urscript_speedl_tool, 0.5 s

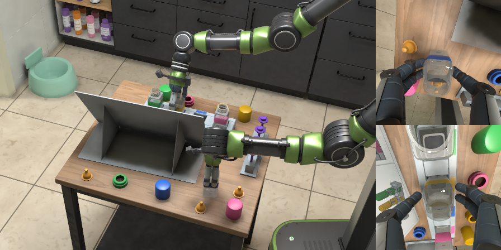R 15 1214 1439, 1 100 2, 30 -2 95, 63, tips 0 -41 145, 12 39 146, -12 39 146. L 127 1223 1094, 0 100 0, 10 0 99, 42, tips 0 29 145, 12 -30 147, -12 -30 147. Base. Camera 1299, 3 68 74, 100 -4 0

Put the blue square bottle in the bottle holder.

speedl(in_tool([-0.024, -0.006, -0.157, 0.02, -0.01, 0.07]), a=5) # right
rq_move(128) # right
set_thumb([0.000, 0.000, 0.000]) # right
set_index([0.000, 0.000, 0.000]) # right
set_middle([0.000, 0.000, 0.000]) # right
speedl(in_tool([-0.009, -0.010, -0.167, 0.00, 0.00, -0.19]), a=5) # left
rq_move(200) # left
set_thumb([0.000, -0.002, 0.000]) # left
set_index([0.000, 0.003, 0.000]) # left
set_middle([0.000, 0.003, 0.000]) # left
set_base([0.000, 0.000, 0.000])
